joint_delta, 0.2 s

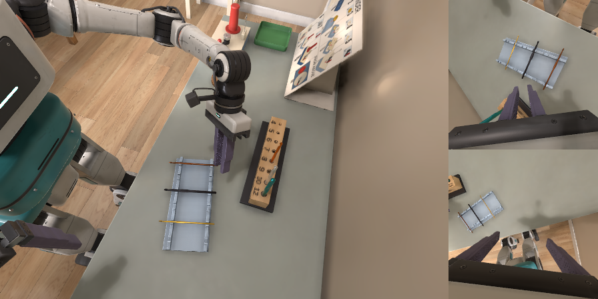R joints 118 67 -84 137 -60 97 -75, 280 -221 254, 4 9 -99, -52 -85 -10, 128. L joints 65 35 -57 91 -97 86 89, 518 100 111, 5 -42 -91, -64 68 -35, 24. Torso joints 344. Base. Camera 542 -174 678, -4 49 -87, 98 20 7

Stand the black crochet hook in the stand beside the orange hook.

L521477461536454525504500 B500500500
